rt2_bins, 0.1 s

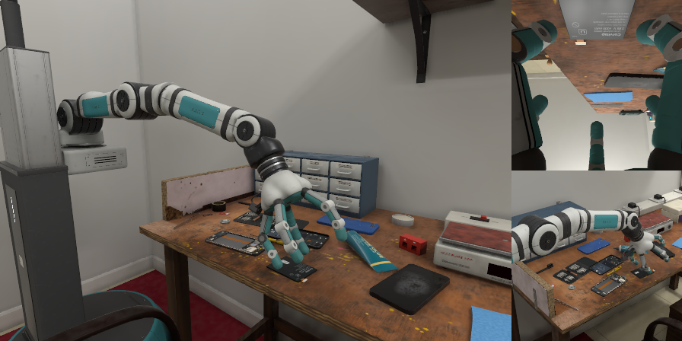R 125 -896 65, -5 -58 -81, 53 -70 47, 124, tips 0 -70 147, 66 -21 147, 41 57 147, -41 57 147, -67 -21 147. Camera -324 -1149 296, 75 64 -17, 65 -76 -1

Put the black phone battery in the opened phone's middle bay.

0 128 128 128 128 128 128 54 128 128 128 128 128 128 128 128 128 128 128 128 128 128 128
